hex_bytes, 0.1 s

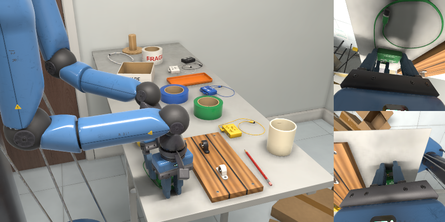R 6 611 684, -2 100 5, -90 0 -44, 22. L -14 604 757, 20 88 -42, 90 0 43, 64. Base. Camera 625, -1 48 88, 100 1 0

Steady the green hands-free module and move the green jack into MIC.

7FA7BB801800800800FEC8008008008008008006C5800800800
